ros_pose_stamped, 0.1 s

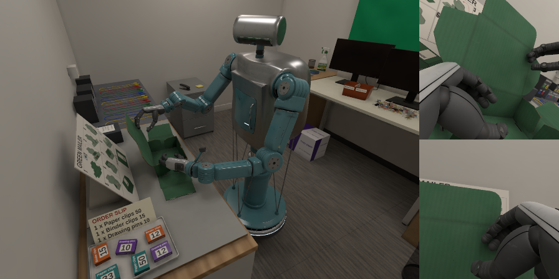R 645 -69 985, 54 48 -69, 84 -34 42, 29, tips 15 24 124, 21 69 125, 4 67 125. L 562 65 883, -3 -97 -25, -99 7 -15, 35, tips 15 -22 124, 21 -70 126, 5 -73 125. Base. Camera 719 895 1493, -33 -78 -54, -92 40 -1
right_pose: {position: {x: 0.6450, y: -0.0693, z: 0.9847}, orientation: {x: -0.717, y: -0.573, z: -0.396, w: 0.020}}
right_gripper: {position: 0.0291}
right_thumb: {thumb_x: 0.0155, thumb_y: 0.0244, thumb_z: 0.1242}
right_index: {index_x: 0.0215, index_y: 0.0695, index_z: 0.1254}
right_middle: {middle_x: 0.0044, middle_y: 0.0674, middle_z: 0.1248}
left_pose: {position: {x: 0.5620, y: 0.0646, z: 0.8834}, orientation: {x: 0.504, y: -0.610, z: 0.458, w: 0.404}}
left_gripper: {position: 0.0347}
left_thumb: {thumb_x: 0.0154, thumb_y: -0.0222, thumb_z: 0.1238}
left_index: {index_x: 0.0215, index_y: -0.0705, index_z: 0.1255}
left_middle: {middle_x: 0.0048, middle_y: -0.0733, middle_z: 0.1249}
base: {forward: 0.0000, left: 0.0000, turn_left: 0.000}

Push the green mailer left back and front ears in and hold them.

right_pose: {position: {x: 0.6634, y: -0.0703, z: 0.9808}, orientation: {x: -0.717, y: -0.573, z: -0.396, w: 0.021}}
right_gripper: {position: 0.0305}
right_thumb: {thumb_x: 0.0156, thumb_y: 0.0242, thumb_z: 0.1242}
right_index: {index_x: 0.0214, index_y: 0.0694, index_z: 0.1255}
right_middle: {middle_x: 0.0044, middle_y: 0.0704, middle_z: 0.1258}
left_pose: {position: {x: 0.5596, y: 0.0637, z: 0.8749}, orientation: {x: 0.503, y: -0.605, z: 0.460, w: 0.411}}
left_gripper: {position: 0.0237}
left_thumb: {thumb_x: 0.0154, thumb_y: -0.0302, thumb_z: 0.1228}
left_index: {index_x: 0.0205, index_y: -0.0645, index_z: 0.1245}
left_middle: {middle_x: 0.0038, middle_y: -0.0693, middle_z: 0.1249}
base: {forward: 0.0001, left: 0.0000, turn_left: 0.000}
